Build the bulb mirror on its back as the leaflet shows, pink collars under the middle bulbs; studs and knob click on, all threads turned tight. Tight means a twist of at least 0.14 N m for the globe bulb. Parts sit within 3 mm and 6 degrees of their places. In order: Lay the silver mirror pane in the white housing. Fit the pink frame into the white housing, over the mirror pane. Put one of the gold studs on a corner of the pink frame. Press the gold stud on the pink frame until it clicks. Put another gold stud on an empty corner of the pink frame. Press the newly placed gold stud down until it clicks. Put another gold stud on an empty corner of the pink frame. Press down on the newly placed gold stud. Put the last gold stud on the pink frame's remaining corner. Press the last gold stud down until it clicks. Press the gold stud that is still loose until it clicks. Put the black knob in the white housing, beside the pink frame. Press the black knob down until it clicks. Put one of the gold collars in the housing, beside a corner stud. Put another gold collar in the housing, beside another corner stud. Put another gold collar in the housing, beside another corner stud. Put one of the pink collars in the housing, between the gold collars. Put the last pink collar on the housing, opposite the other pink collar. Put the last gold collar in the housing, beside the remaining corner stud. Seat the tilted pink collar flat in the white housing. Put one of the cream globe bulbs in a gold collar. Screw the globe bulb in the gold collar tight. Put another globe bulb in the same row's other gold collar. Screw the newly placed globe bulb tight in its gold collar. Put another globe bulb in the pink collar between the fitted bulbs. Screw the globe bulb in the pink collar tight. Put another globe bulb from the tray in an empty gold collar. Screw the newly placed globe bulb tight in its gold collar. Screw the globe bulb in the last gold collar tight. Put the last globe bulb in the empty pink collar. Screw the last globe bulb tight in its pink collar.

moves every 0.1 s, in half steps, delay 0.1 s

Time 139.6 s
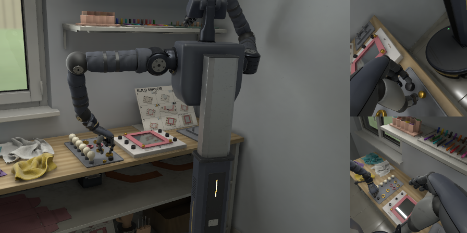C517 R525516703474587458415500553096t515488623i521606624m504606625r487607622l472604602e601535744 L420675655500600500407500464013t515473624i515433626m506456574r490460566l479461560e401560610

hold
L502500501
hold
L500500500
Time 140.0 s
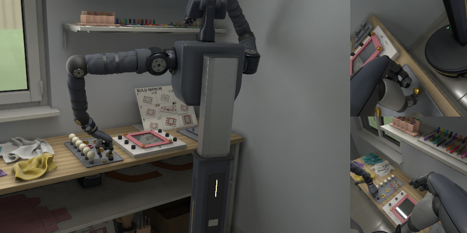C517 R525516703474587458415500553096t515488623i521606624m504606625r487607622l472604602e601535744 L419679654500600500407500464013t515473624i515433626m506456574r490460566l479461560e401562611

hold
L497506501
L496518502
L496526502
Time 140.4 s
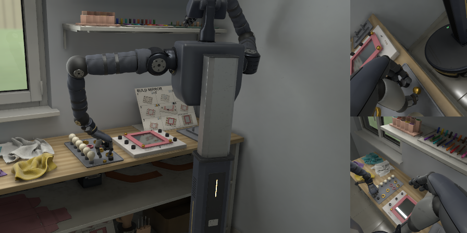C517 R525516703474587458415500553096t515488623i521606624m504606625r487607622l472604602e601535744 L418680654500600500407500464013t515473624i515433626m506456574r490460566l479461560e401563611

L499528502
L499526502t500495500i500506500
L500518500
L500510500t500495500i501507500
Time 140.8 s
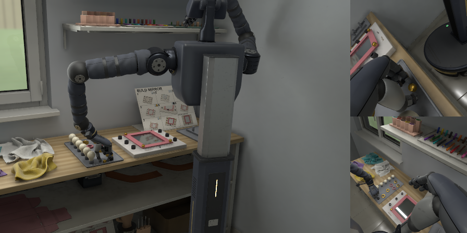C517 R525516703474587458415500553096t515488623i521606624m504606625r487607622l472604602e601535744 L418686655500600500407500464010t515471624i515436626m506456574r490460566l479461560e401569612

L500504500t500496500i501507500
Lt500498500i500504499
Lt501494498i501507497m500500498r500500499l500499498
L498494499t501488496i502511495m500500497r500500497l501500497
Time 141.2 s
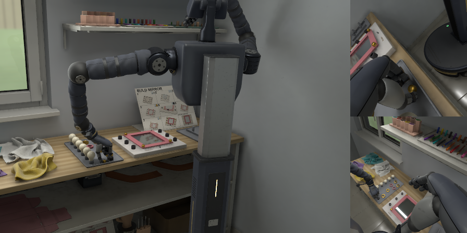C517 R525516703473587458415500553096t515488623i521606624m504606625r487607622l472604602e601535744 L419686655500600501407501464007t515470625i515440626m506456574r490460566l479461560e401569612

L497472501499498502500i502512496m500500497l501500497
L507450519500490500500t501488497m500500497r500500497l501499497
L524438545500480500500m500500497r500500497l501499497
L535448569500470500500m500500497
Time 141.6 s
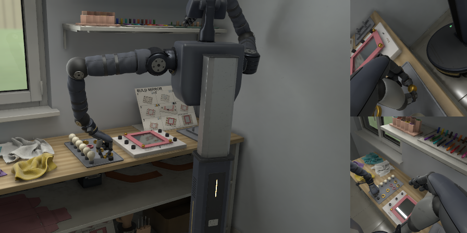C517 R524516703474587458415500553096t515488623i521606624m504606625r487607622l472604602e601535744 L420679658500600500409500459005t515468624i516441625m506456570r490460562l479460556e401564611

L543474587500462500500m500500497r500500497l500500498
L544494593500460500500
L542500589500460500500m500500497r500499497l500500498
L540500581500462500500
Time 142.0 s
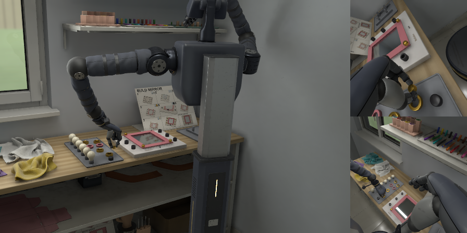C517 R525516703474587458415500553096t515488623i521606624m504606625r487607622l472604602e601535744 L429674676499600500424499435005t515468624i516440625m507456567r490460559l479460553e400564612

L535498569501468498500m500500497r500499498l500499498e498526527
L532498559501472498500e498524529
L527498556500474500500e500526526
L529500556500474500500m500499498r500499499l500499499e505536519
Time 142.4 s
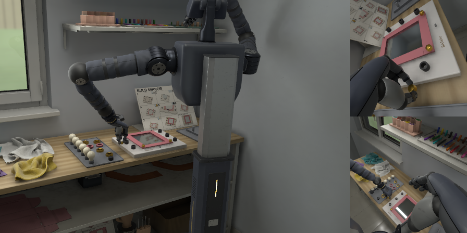C517 R525516703474587458415500553096t515488623i521606624m504606625r487607622l472604602e601535744 L436673691500600500441500419005t515468624i516440625m507456564r490459557l478459551e400571617

L529500560500472500500e509550515
L529502560500472500500e515560514
L533500572500468500500
L541500586500460500500
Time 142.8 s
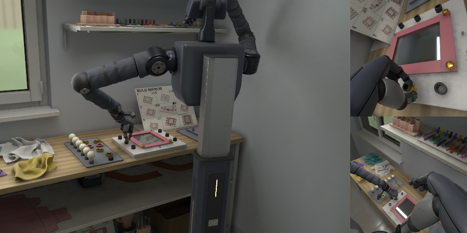C517 R525516703474587458415500553096t515488623i521606624m504606625r487607622l472604602e601535744 L443674705501600500458500409005t515468624i516440625m507455562r490458556l478458550e402582621

L545498595501456503500
L545498598501456503500
L545500598502456501500
L546500597502456501500
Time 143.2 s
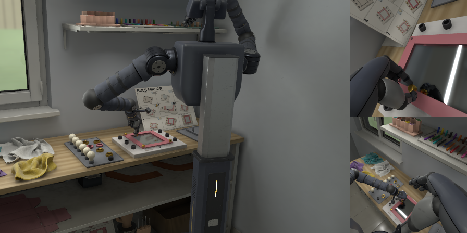C517 R525516703474587458415500553096t515488623i521606624m504606625r487607622l472604602e601535744 L451673723500600500485500401005t515468624i516440625m507455562r490458556l478458550e411602631

L546500597499456502500
L548500598499456502500
L549500596502456501500
L546500594502458501500e590532595
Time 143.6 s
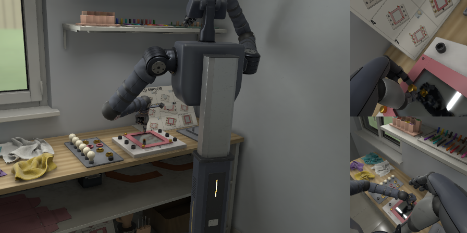C517 R525516703474587458415500553096t515488623i521606624m504606625r487607622l472604602e601535744 L463673747501600500523500403005t515468624i516440625m507455562r490458556l478458550e429619648

L539500578499466502500e575514584
L530498558499476502500e557504563
L518500532502486501500
L507500511502494501500
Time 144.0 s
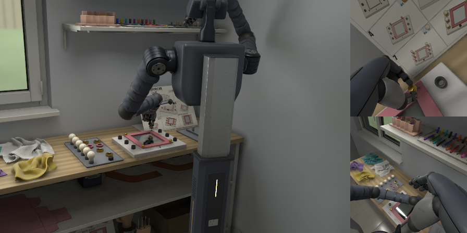C517 R525516703474587458415500553096t515488623i521606624m504606625r487607622l472604602e601535744 L471673762500600500545500411005t515468624i516440625m507455562r490458556l478458550e445624666

hold
hold
hold
L499504502
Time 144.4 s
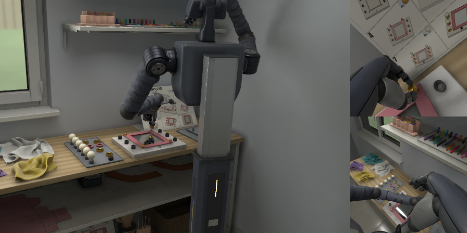C517 R525516703474587458415500553096t515488623i521606624m504606625r487607622l472604602e601535744 L471673763500600500546500411005t515468624i516440625m507455562r490458556l478458550e447624667

L501508503
L502510501
L503508499
L500510500
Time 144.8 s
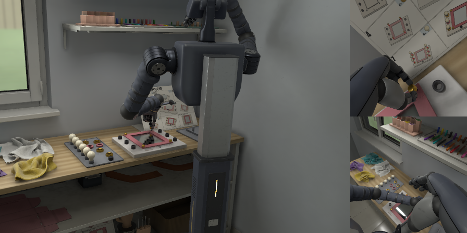C517 R525516703474587458415500553096t515488623i521606624m504606625r487607622l472604602e601535744 L471675763500600500546500411005t515468624i516440625m507455562r490458556l478458550e448624667

L496510502
L497510501
L500508500
hold
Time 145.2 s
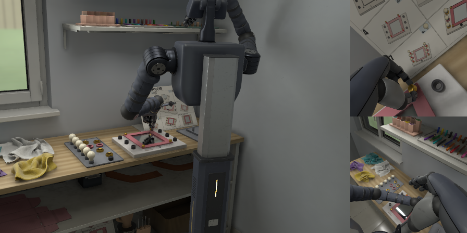C517 R525516703474587458415500553096t515488623i521606624m504606625r487607622l472604602e601535744 L471677763500600500546500411005t515468624i516440625m507455562r490458556l478458550e448624667

L498502499
hold
hold
L500502500t501491498i501508498r500499500
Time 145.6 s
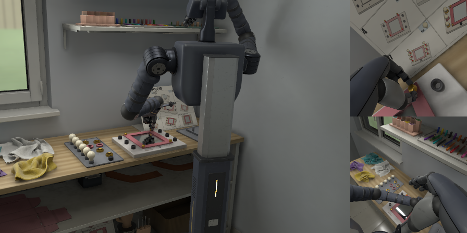C517 R525516703474587458415500553096t515488623i521606624m504606625r487607622l472604602e601535744 L471678763500600500546500411005t515468624i516440625m507455562r490458556l478458550e449624667

Lt500497499i500503499
Lt500501500i500499500r500501500
Lt500502500i500498500r500501500
L498494499t500503500i500497500
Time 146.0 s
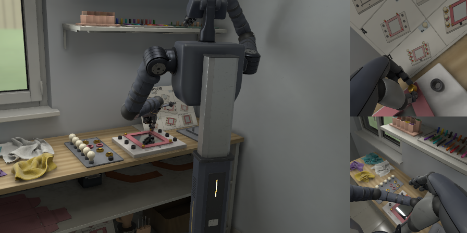C517 R525516703474587458415500553096t515488623i521606624m504606625r487607622l472604602e601535744 L471678763500600500546500411008t515470625i515439626m507455562r490458556l478458550e449624667

L498486499t500503500i500496500
L500482500m500500502r500500501l500501501
L501484503t500501500m500503504r500502503l500501503
L498490508m500501505r500501506l501502506
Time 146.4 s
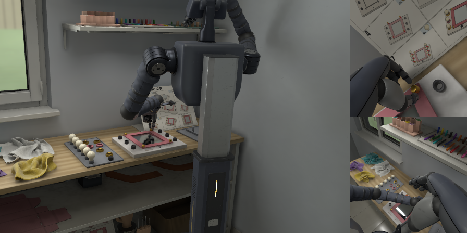C517 R525516703474587458415500553096t515488623i521606624m504606625r487607622l472604602e601535744 L471676763500600500546500411012t515472625i516435626m507455563r490458556l478459551e448624667

L493496515m500501508r500501504
L492500516r500500503l500500502
L493500515m499500505r500500502l500500502
L495504509
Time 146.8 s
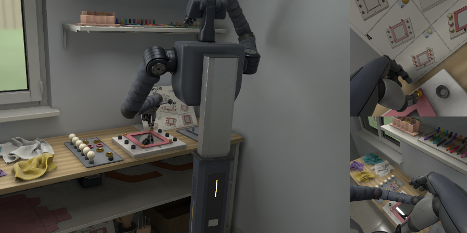C517 R525516703474587458415500553096t515488623i521606624m504606625r487607622l472604602e601535744 L469674766500600500546500411012t515473625i516435626m507457572r491460562l478460556e448623669

L499508502m500500502r500500502
L499516497r500500502l500500502
L498526496t500499500m500500501
L496534495r500500502
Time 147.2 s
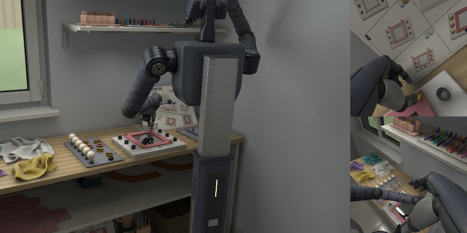C517 R525516703474587458415500553096t515488623i521606624m504606625r487607622l472604602e601535744 L469675767500600501546501411013t515473624i516435626m506457574r491460564l478461558e449623670

L496542495
L494544494
hold
Lt502499501
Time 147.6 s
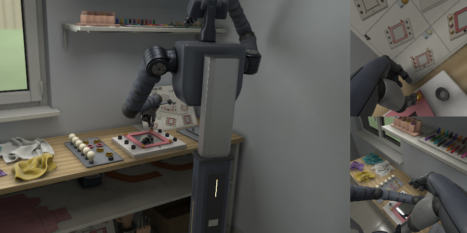C517 R525516701473587458415500553096t515488623i521606624m504606625r487607622l472604602e601535744 L469675767501600501546501411012t513472624i516435626m506457574r491460566l478461559e449623670

Lt503499501
L494544494
L493550493
L493556493
L493564493t504499501
